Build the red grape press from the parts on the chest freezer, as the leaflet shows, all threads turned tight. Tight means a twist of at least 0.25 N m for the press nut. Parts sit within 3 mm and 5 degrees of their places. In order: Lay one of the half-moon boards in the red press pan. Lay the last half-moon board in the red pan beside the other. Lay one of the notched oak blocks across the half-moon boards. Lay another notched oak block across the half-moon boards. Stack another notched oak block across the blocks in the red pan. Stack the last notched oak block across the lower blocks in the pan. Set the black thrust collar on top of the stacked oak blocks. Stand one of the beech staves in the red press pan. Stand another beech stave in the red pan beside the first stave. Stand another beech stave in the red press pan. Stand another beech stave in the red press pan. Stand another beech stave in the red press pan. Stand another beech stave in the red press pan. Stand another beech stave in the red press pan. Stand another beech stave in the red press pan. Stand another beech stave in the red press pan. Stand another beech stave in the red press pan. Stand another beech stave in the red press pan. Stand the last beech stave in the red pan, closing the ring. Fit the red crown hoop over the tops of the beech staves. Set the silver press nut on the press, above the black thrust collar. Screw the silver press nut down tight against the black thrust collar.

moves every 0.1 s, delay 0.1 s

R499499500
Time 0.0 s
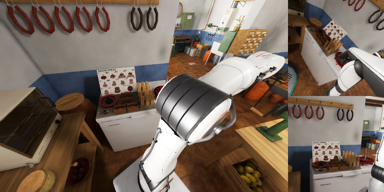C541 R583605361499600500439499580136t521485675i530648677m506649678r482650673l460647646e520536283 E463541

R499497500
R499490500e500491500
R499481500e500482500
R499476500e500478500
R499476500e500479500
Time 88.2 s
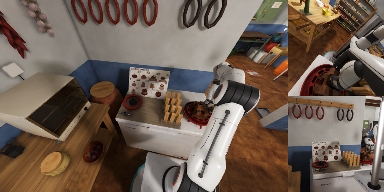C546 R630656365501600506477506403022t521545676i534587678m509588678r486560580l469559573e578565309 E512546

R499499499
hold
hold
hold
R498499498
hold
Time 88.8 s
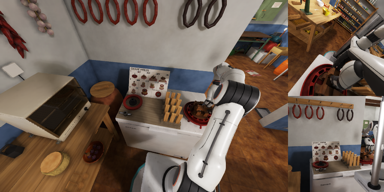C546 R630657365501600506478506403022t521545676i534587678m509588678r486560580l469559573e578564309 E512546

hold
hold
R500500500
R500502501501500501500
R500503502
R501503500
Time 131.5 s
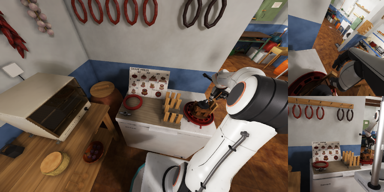C546 R640647383502600502592497539036t521537676i533595678m509595677r486557586l470556578e562542283 E512546

R452479519499478501500r500501505l500500505
R446490522499475501500r500500503l501498504
R444497523500473501500r500500503l501499503
R444503522500473501500r500499502
R443506522500473501500
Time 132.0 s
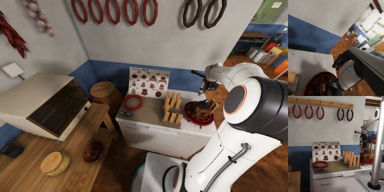C546 R614639394502600501567498574038t521537676i534596678m509596677r486557592l470555584e555539277 E512546

R445510522500474502500r500500501
R447514522500475502500
R453520519500478502500
R461524515500482502500
R477524509501489502500
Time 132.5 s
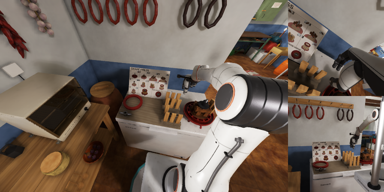C546 R586647405502600499527500596038t521537676i534596678m509596677r486557594l470556584e553540281 E512546

R489519503501495502500
R497511499
hold
hold
hold
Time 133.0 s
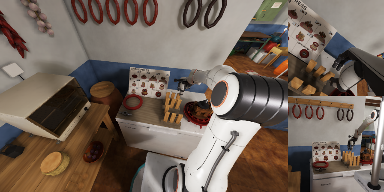C546 R581654407500600500520500598038t521537676i534596678m509596677r486557594l470556584e554541286 E512546

R500507500t500504500i500495500m500495500
R499515500t500510500i500489500m500490500
R499519499500501501500t500510500i500488500m500489500
R500518499t500509500i500488500m500489500
R500514499t500508501i500495500m500496501
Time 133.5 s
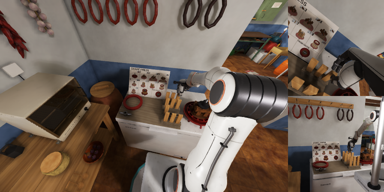C546 R581660408499600500521501598018t521546676i534585678m509586678r486557594l470556584e554543288 E512546

R500507499t500502501i500496500m500496501
Rt501502499i499497499m499498499
Rt502513495i498491497m499491496r500500496l500500497
R500500499t503522491i498489495m499489494l501500496
Rt502519493i498491497m499492496r500500496l501501496
